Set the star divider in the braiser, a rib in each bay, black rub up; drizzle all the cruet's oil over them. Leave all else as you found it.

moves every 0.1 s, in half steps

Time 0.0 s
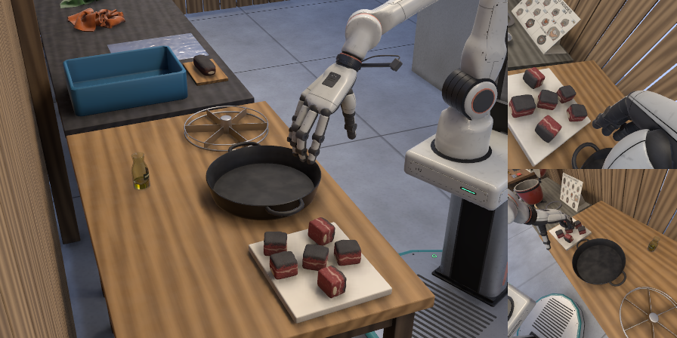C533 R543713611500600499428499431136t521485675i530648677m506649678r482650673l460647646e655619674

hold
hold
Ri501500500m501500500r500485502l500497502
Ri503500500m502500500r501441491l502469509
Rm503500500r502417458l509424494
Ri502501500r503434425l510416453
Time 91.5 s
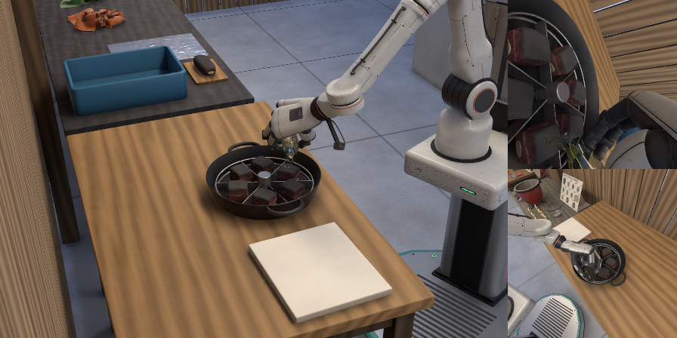C533 R520741661501578562400500501042t521534676i533597678m509596678r486560580l469559572e624622659

R515498438502502500500
R506498436
R499500441
R494500456
R490500469500500500500
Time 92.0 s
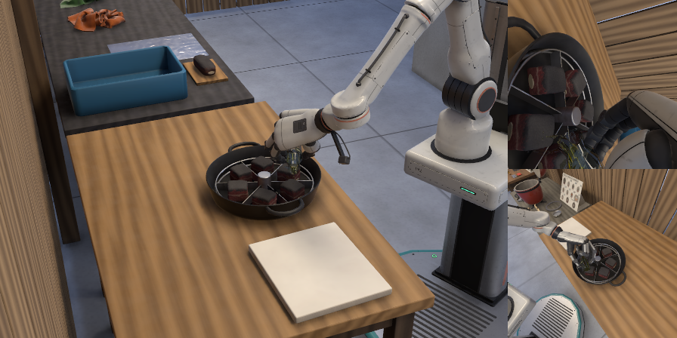C533 R521741645501578563400500502042t521534676i533597678m509596678r486560580l469559572e620624653

R487498476
R483498477
R472498473502498500500
R459498469
R445498470
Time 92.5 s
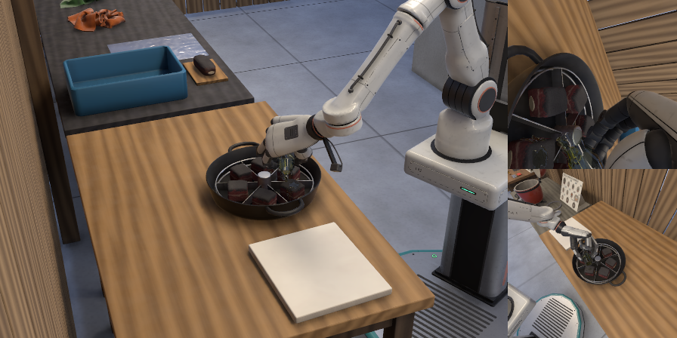C533 R514741638501577564400500502042t521534676i533597678m509596678r486560580l469559572e614627648

R441500477
R449500487
R458498496500500502500
R468496502
R472498505502498502500
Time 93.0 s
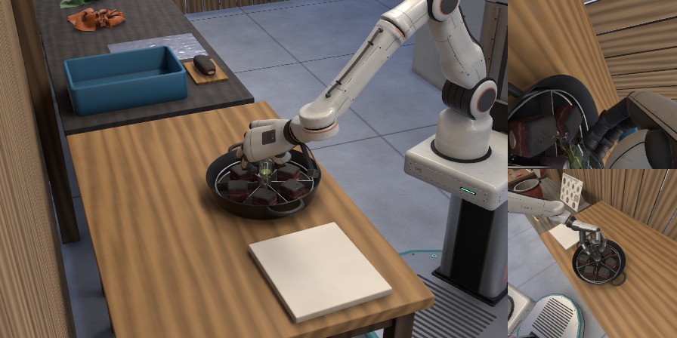C533 R501741634502576565400501502042t521534676i533597678m509596678r486560580l469559572e605632643

R469496508i500493498m500493498r499501499
R460498514
R452498523
R451498534
R460498536502500502500
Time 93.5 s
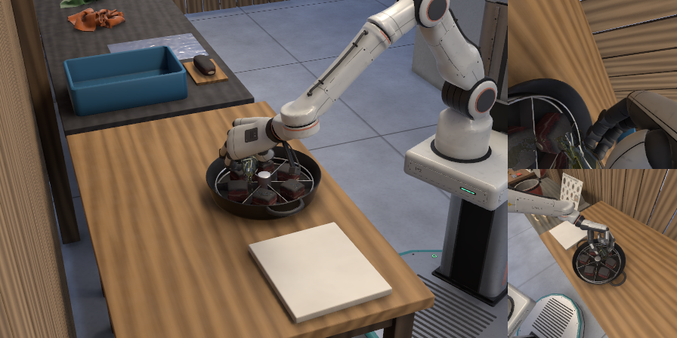C533 R490741639502576566400501502042t521534676i534596678m509597678r485561579l469559572e598636644

R470496534
R481496528
R488496525
R493498526
R494498532502500502500
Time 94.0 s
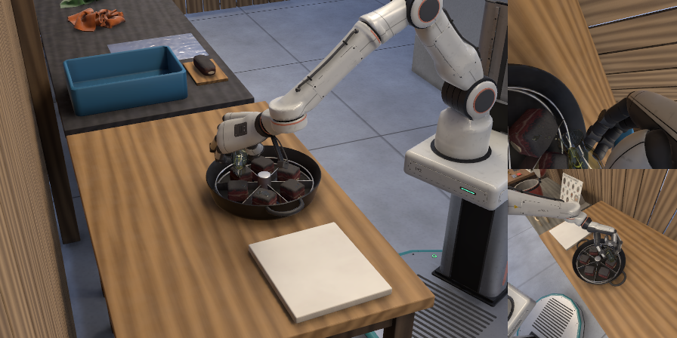C533 R484741647501575566400500502042t521534676i534596678m509597678r485561579l469559572e596637646

R496496544
R500496553
R507496558502498500500
R514498552
R514496540
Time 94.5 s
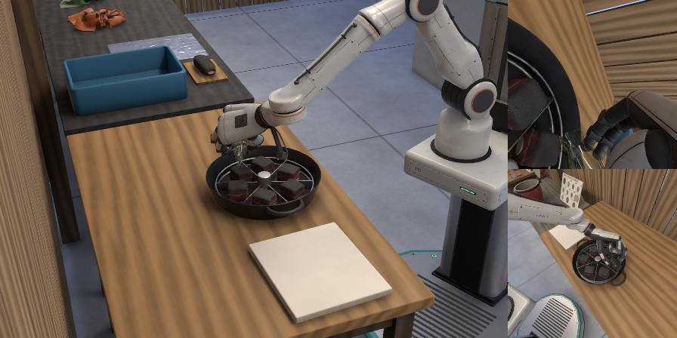C533 R484741660501574568400500501042t521534676i534596678m509597678r485561579l469559572e597634651

R512496528
R509498513
R505498505502502500500
hold
R502498500
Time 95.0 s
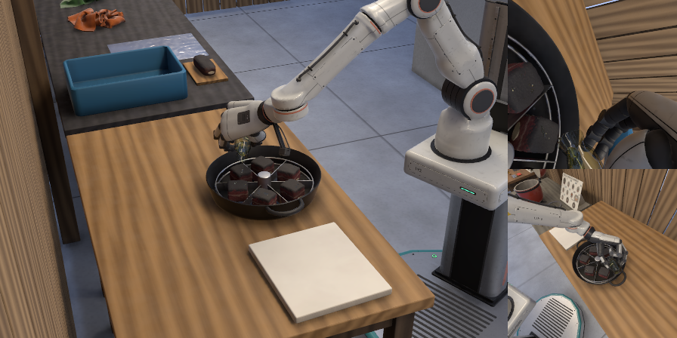C533 R486741664501573568400500502042t521534676i534596678m509597678r485561579l469559572e598633653

hold
hold
hold
hold
R508496511
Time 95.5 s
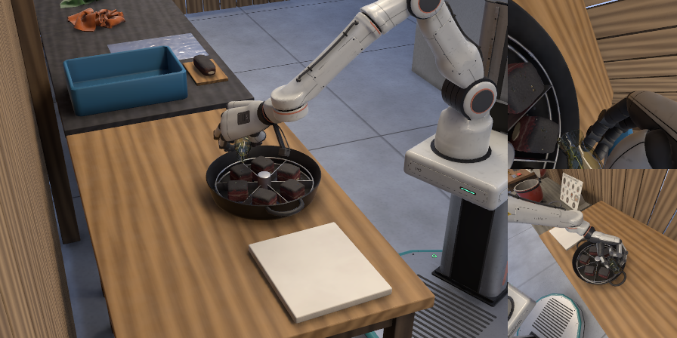C533 R486741664502573568400500502042t521534676i534596678m509597678r485561579l469559572e598633653

R516496521502500502500
R531496533
R542498537502500500500
R549496533502500500500
R550496525t502515497
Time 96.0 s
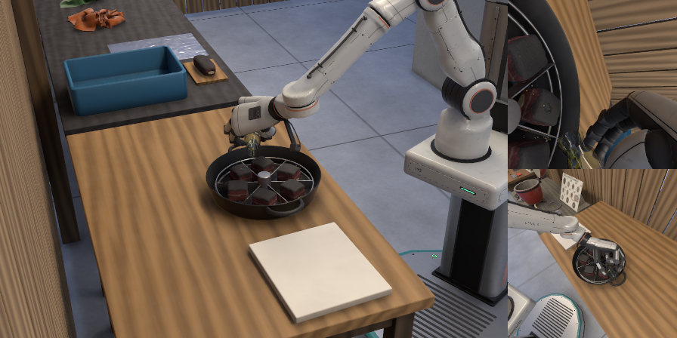C533 R494740672501572569400500502042t521534676i534596678m509597678r485561579l469559572e605629656

R544496516504500499500
R534498508
R529498501
R530496496502502500500
R542496488504502499500
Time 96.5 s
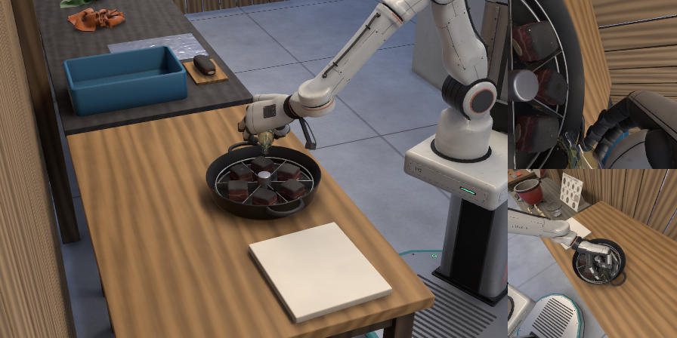C533 R503740674501571571400499501042t522534677i534597678m509596678r485561579l469559572e611626658

R553498480
R558498471502500500500
R552498466502500500500
R538498464504500497500
R527498468504502497500
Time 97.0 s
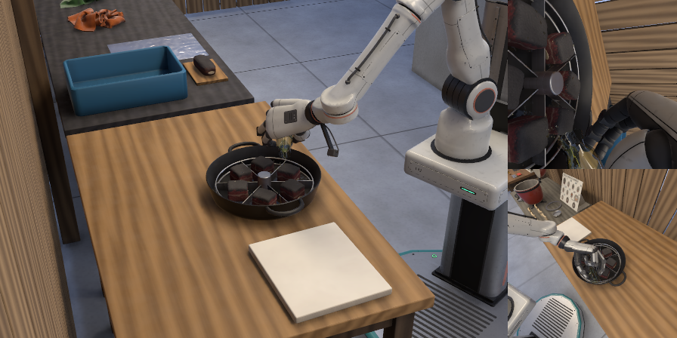C533 R516740666500569573400499501042t522534677i534597678m509596678r485561579l469559572e618623657

R521498470504502497500
R518496466504502499500
R517496452504500499500
R517498438504500499500
R512498433504500499500
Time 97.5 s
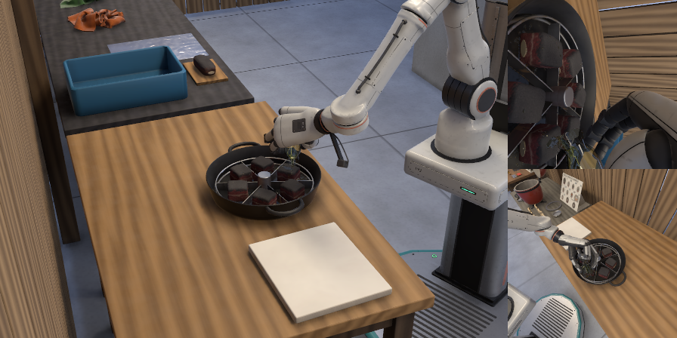C533 R521739654501566575400499501042t522534677i534597678m509596678r485561579l469559572e618624652

R501498433504500499500
R494498446504502499500
R489498463504502499500
R485498472504500499500
R481498473504500499500
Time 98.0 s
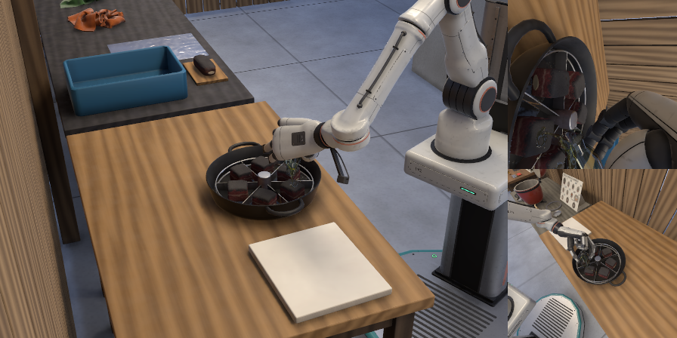C533 R519739641501563578400500502042t522534677i534597678m509596678r485561579l469559572e613628644

R468498469504500499500
R452498464504498499500
R441498468504498499500
R437496479504500501500
R447496490504500501500
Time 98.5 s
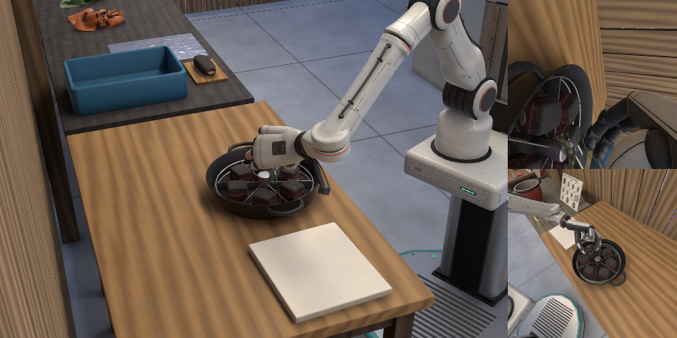C533 R508738633502559580400501502042t522534677i534597678m509596678r485561579l469559572e603636636

R463498497504498501500
R470496502506498501500
R468496504507498503500
R457496510509498502500
R449496520508500500500
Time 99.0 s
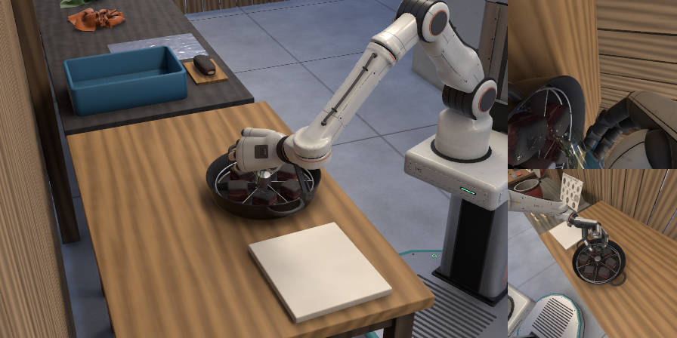C533 R497737632502555584400500502042t522534677i534597678m509596678r485561579l469559572e596642633

R447496532508500500500t500515497i498493498
R454496537508498500500
R469496532510498500500
R483496526510498500500
R490496522511498502500
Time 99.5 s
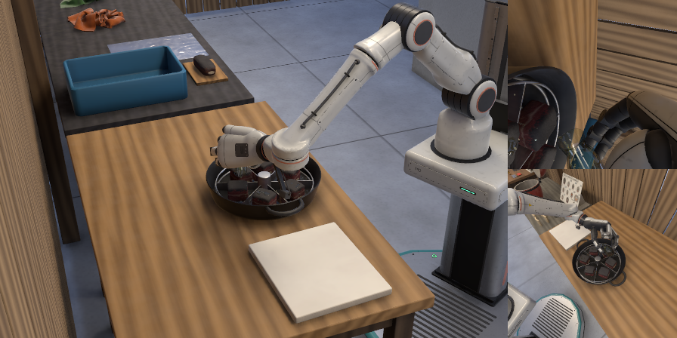C533 R485736641502546589400501502042t522534677i533597678m509596678r485561579l469559572e590647634

R493496526509500502500
R493498538508500500500
R495496550510498500500
R505496556510498500500
R512496553508500500500
